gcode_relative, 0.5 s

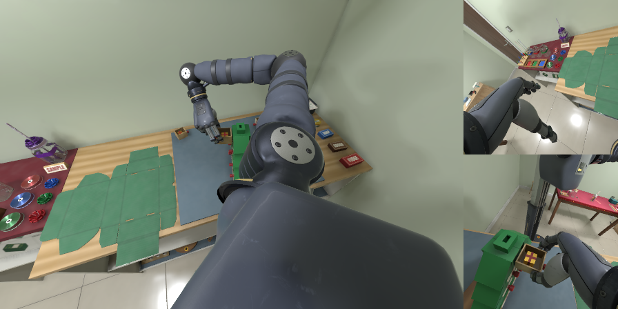R 297 -443 259, -32 -16 -93, -44 90 0, 44, tips 15 18 124, 24 77 125, 7 77 125, -10 43 56, -22 42 51. L 460 180 397, 0 0 -100, -100 0 0, 96, tips 15 12 123, 21 -106 124, 4 -106 125, -13 -107 122, -28 -104 102. Base. Head -66 52. Camera 80 -69 684, 24 -56 -79, -92 -40 0

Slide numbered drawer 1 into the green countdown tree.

T1 G91 G1 X-11.2 Y-5.3 Z0.3 A0.1 B0.1 C-0.1 S29.2
